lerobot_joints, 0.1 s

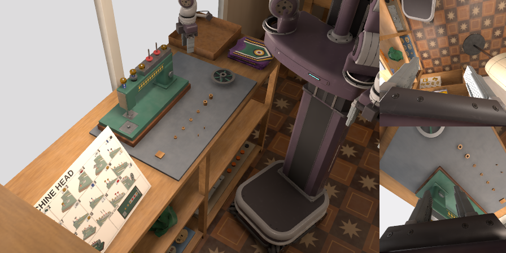R joints 47 41 -1 120 1 20 -33, 306 -454 264, 1 0 -100, 26 97 0, 46. L joints 36 -19 45 100 0 54 -36, 294 359 432, 0 0 -100, 0 100 0, 94. Torso joints 935. Base. Camera 1114 640 1230, -41 -55 -73, -80 60 -1
{"right_j1.pos": 47.4, "right_j2.pos": 40.6, "right_j3.pos": -1.1, "right_j4.pos": 120.0, "right_j5.pos": 0.5, "right_j6.pos": 19.8, "right_j7.pos": -33.0, "right_grip.pos": 49, "left_j1.pos": 36.3, "left_j2.pos": -18.9, "left_j3.pos": 44.9, "left_j4.pos": 99.9, "left_j5.pos": 0.0, "left_j6.pos": 54.1, "left_j7.pos": -36.3, "left_grip.pos": 100, "t1.pos": 935.3, "forward.pos": 0.0, "left.pos": 0.0, "turn_left.pos": 0.0}

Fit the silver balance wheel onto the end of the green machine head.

{"right_j1.pos": 50.4, "right_j2.pos": 42.1, "right_j3.pos": 2.5, "right_j4.pos": 123.2, "right_j5.pos": 0.5, "right_j6.pos": 11.7, "right_j7.pos": -27.1, "right_grip.pos": 49, "left_j1.pos": 36.3, "left_j2.pos": -18.9, "left_j3.pos": 45.0, "left_j4.pos": 99.9, "left_j5.pos": 0.0, "left_j6.pos": 54.1, "left_j7.pos": -36.3, "left_grip.pos": 100, "t1.pos": 935.3, "forward.pos": -0.1, "left.pos": 0.0, "turn_left.pos": 0.0}
